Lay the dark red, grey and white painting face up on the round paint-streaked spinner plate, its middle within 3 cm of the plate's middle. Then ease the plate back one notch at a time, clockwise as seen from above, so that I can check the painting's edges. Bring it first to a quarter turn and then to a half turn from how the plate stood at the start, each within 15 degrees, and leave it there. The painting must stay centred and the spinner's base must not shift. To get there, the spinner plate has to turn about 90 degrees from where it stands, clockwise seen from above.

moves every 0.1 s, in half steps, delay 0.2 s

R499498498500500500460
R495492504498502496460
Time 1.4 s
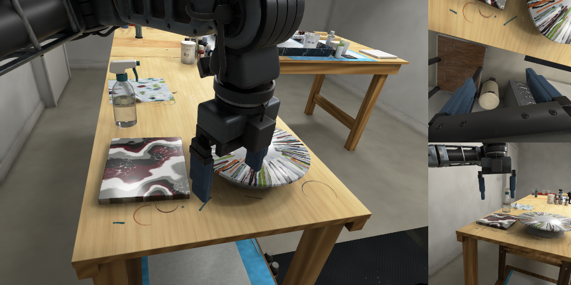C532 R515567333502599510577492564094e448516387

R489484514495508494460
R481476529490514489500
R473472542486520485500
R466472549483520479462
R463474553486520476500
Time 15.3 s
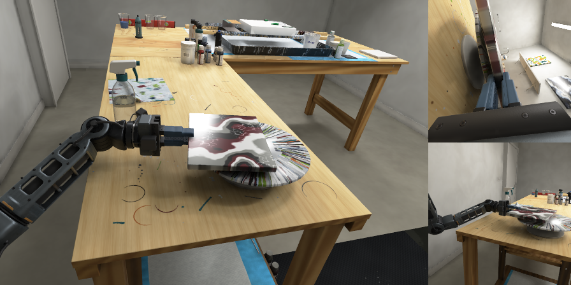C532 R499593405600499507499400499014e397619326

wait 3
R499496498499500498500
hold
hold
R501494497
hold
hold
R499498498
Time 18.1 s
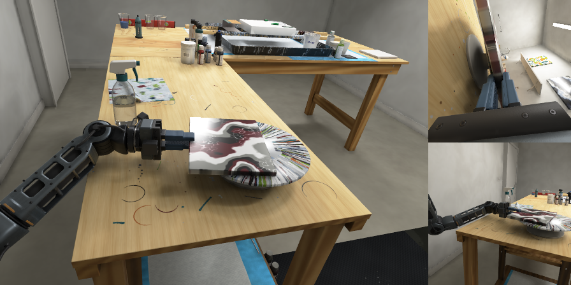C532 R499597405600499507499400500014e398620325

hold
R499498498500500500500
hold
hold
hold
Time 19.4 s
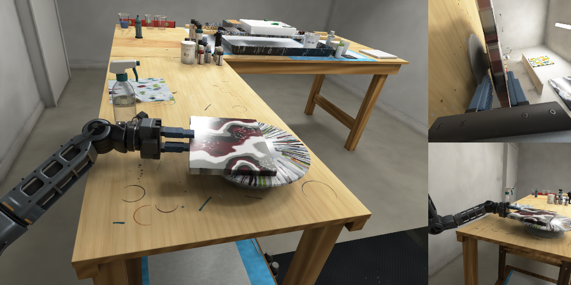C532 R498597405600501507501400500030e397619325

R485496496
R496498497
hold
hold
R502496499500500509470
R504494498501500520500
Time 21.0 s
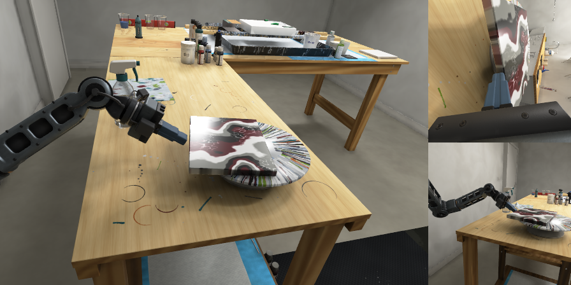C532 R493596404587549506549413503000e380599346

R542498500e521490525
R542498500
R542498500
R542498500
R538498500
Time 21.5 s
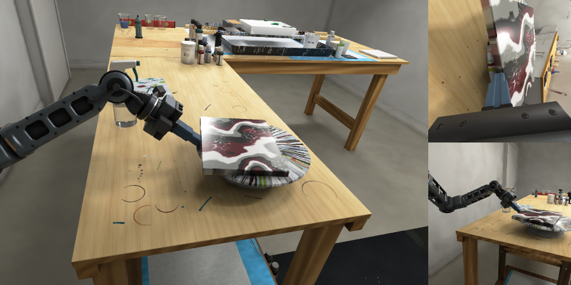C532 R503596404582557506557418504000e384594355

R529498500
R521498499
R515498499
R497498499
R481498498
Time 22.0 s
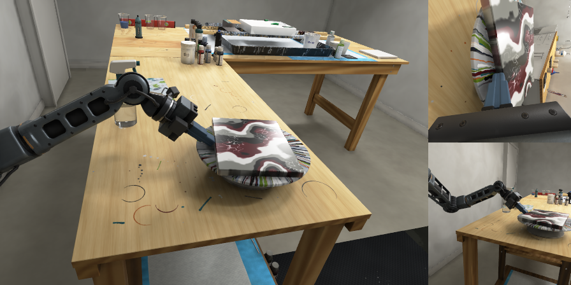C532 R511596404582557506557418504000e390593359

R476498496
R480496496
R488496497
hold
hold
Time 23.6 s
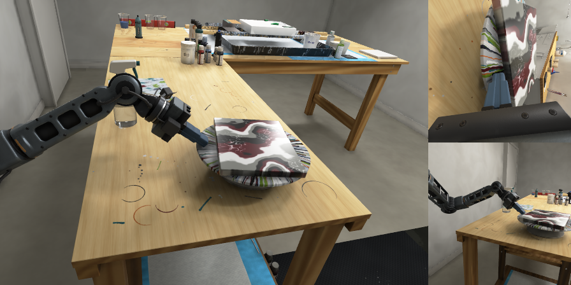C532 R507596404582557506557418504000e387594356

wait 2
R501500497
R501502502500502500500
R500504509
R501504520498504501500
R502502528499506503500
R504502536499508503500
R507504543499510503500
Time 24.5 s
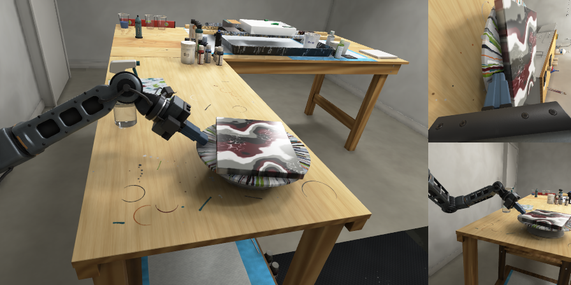C532 R507596407582557504557418503000e388594357

R512502548499512503500
R517502550502512504500
R521502548502510504500
R522504547501510502500
R526504545499512503500
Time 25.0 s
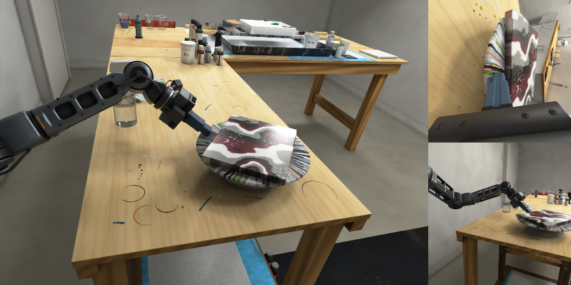C532 R509597418581558495558418497000e394587365

R529504542500512504500
R534504539502510504500
R538504537502510504500
R541504534502510504500
R541504531502510504500
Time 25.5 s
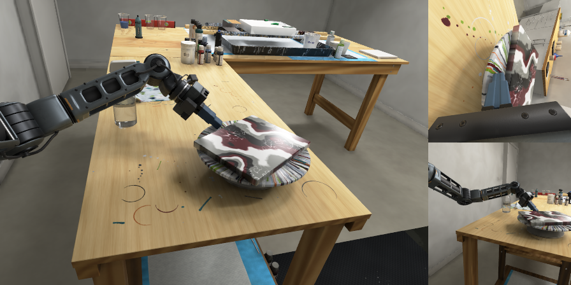C532 R517597429580558486558419490000e406579374

R543504526502510504500
R547504524501510502500
R547504520501510502500
R543504515502508504500
R536504510502508504500
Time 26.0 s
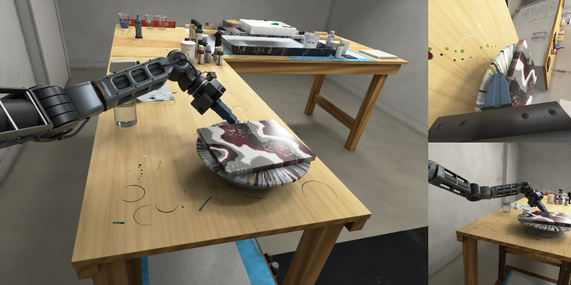C532 R529597436578559477557419484000e423571381

R530504508502506504500
R524504504501504502500
R519504502501502502500
R512504501
hold
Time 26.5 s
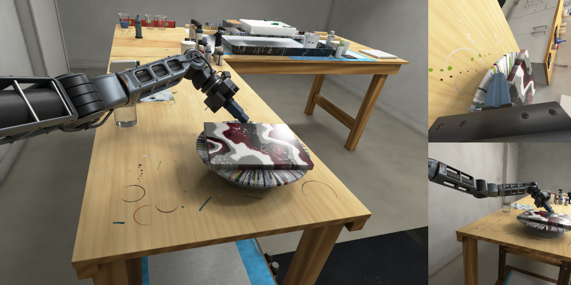C532 R537597438575560472556420480000e437565383

hold
hold
R500486496
R500474491501496502500
R501462475501490502500
R500462458502484504500
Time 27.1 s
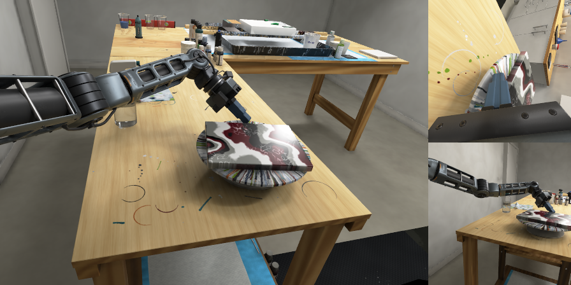C532 R538596438575560472557420480000e439564383

R501464437502478504500
R503470423501472502500e424536485
R505476413501470502500
R506480411499470503500
R507484412499468503500
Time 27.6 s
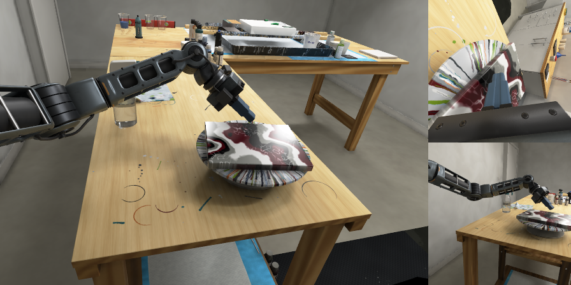C532 R539588424577562488561422490000e423570381

R505488413499468503500
R505490413499468503500
R505492413499470503500
R504494416499468503500
R506496415499468503500
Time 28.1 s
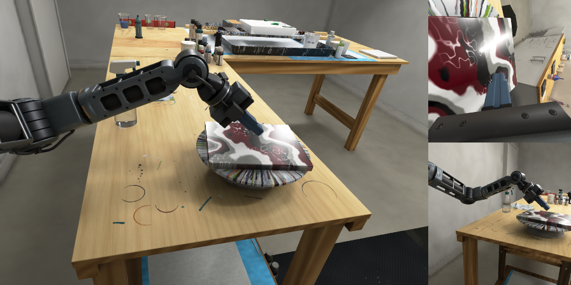C532 R540585402576564510563423508000e413577377

R505500413499468503500
R505506418500468504500
R506516429499472503500
R504524443499478503500
R501528464499486503500
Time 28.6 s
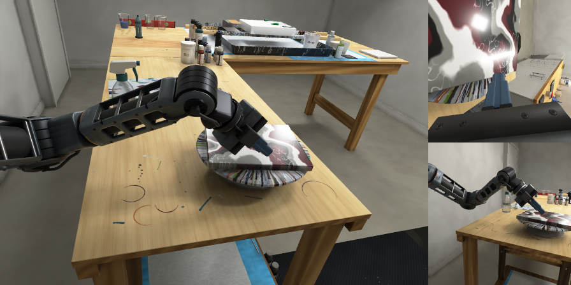C532 R541585381569565531560424526000e419585373

R501528479
R501518493
hold
hold
hold
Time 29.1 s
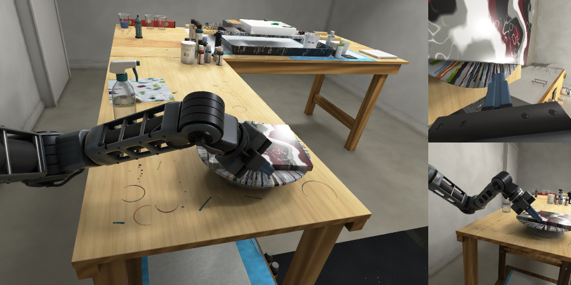C532 R542592374566566536558425531000e424591369

R499498498
R499502498
R499504498
R500506500
R500508500
R499510498
R501510497
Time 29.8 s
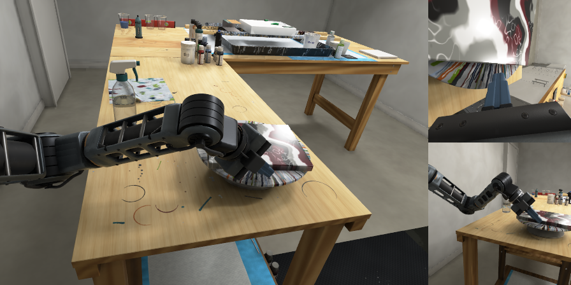C532 R542593374566566536558425531000e423592369

R501510497
R499510498
R499508498
R499496498
hold
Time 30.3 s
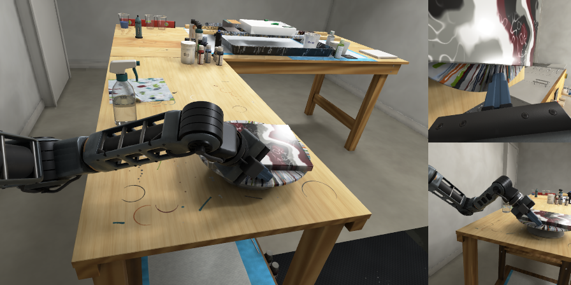C532 R542596374566566536558425531000e422594367

hold
hold
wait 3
R499500498
R499502498
R495504498
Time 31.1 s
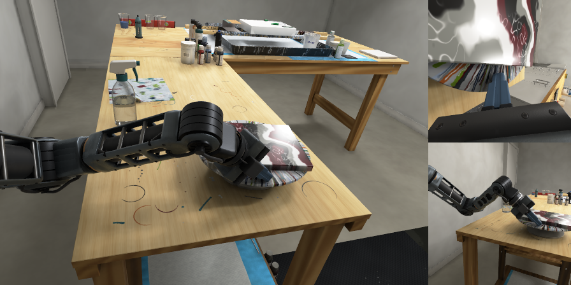C532 R542596374566566536558425531000e422593367

R488504497500502500500
R479504497499504498500
R471502499499506498500
R459504502500508500500
R451504504502510499500
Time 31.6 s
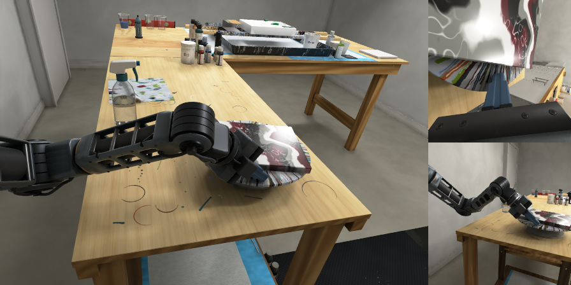C532 R539596374568565535558424530000e419595366

R449504509502512499500
R449504513500512500500
R449504518500512500500
R450504521499510498500
R455504526499510498500
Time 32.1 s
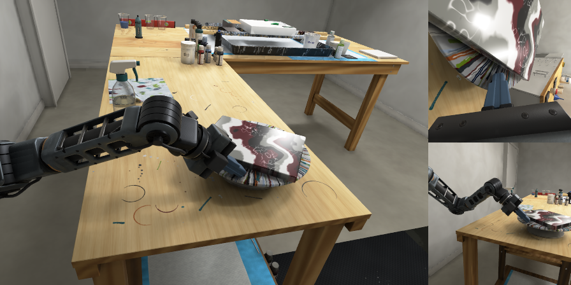C532 R526596377572563528559422523000e403595363

R457504530499512498500
R460504532502512499500
R463504538500512500500
R466504541499512498500
R469504546499510498500
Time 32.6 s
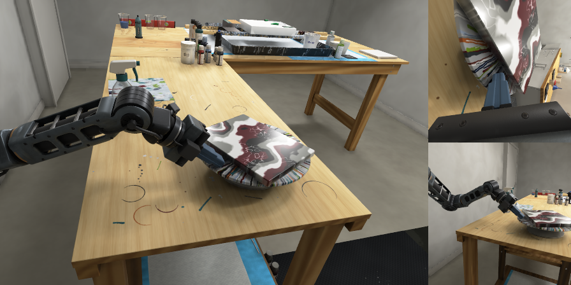C532 R515596385577560521558420515000e387590359

R474504548500510500500
R477504549500510500500
R482504546500510500500
R488504544500510500500
R491502537500508500500
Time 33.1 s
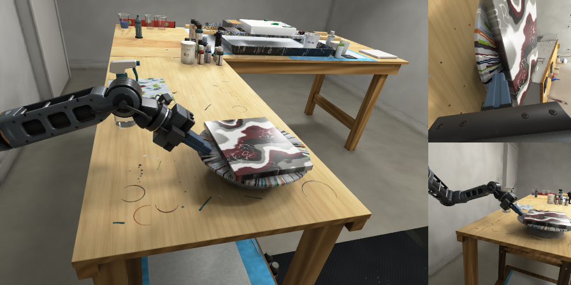C532 R508596397581558512557419509000e379583360

R495502531500506500500
R496502524500504500500
R497502517
R498502510
R499502503499500503500
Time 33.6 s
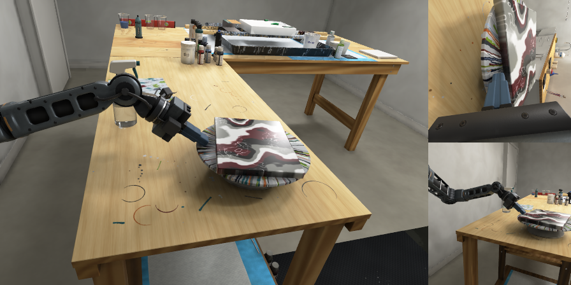C532 R507596405582556507556417505000e379580362

hold
hold
R499480498501500502540
R495460498501500502540
R486434498500500500540
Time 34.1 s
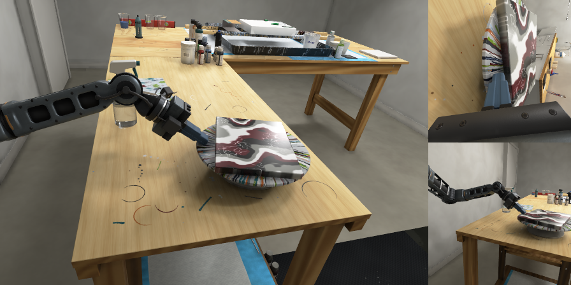C532 R507596406582557507557418505000e379580363

R476422496500500500540
R460416495500500500540e467454505
R448422494500500500540e458456496
R446438493500500500540
R452454492500500500540
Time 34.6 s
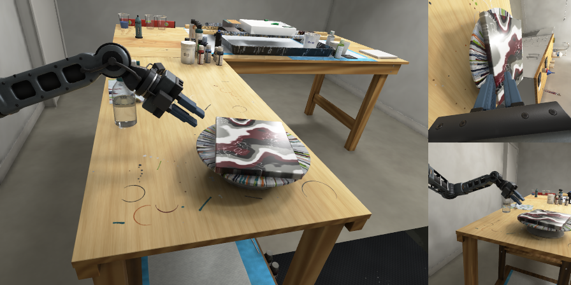C532 R500579406582557507557418505024e375572365

R463468496500500500540
R471476496500502500540
R485488496500502500539
hold
hold
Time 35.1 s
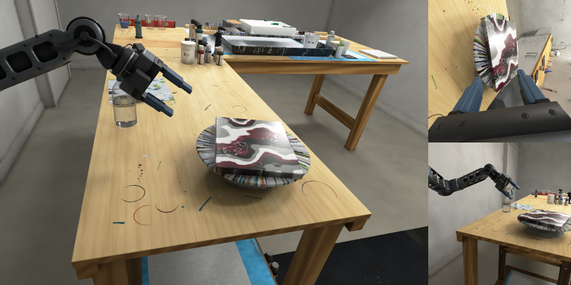C532 R489570405582557507557418505069e367566362

hold
hold
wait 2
R504498498
hold
hold
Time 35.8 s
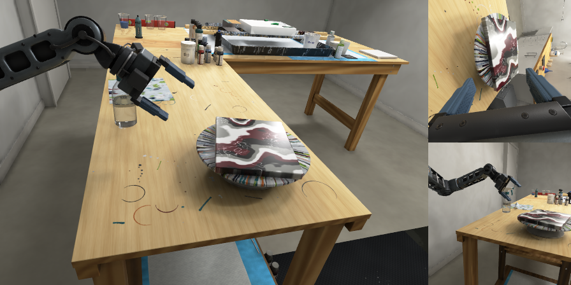C532 R489570405582557507557418505094e366566361

hold
hold
hold
hold
hold
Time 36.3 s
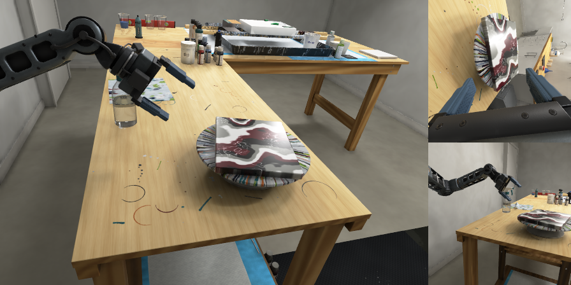C532 R489570405582557506557418505094e367566361

hold
hold
hold
hold
hold
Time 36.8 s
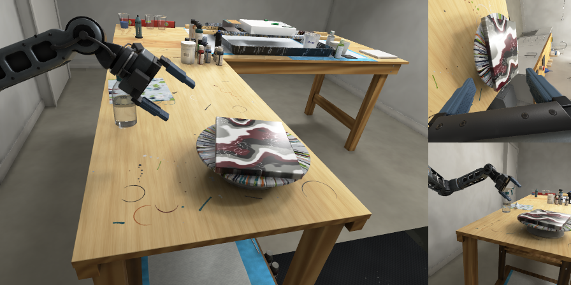C532 R489570405582557506557418505094e367566361

done
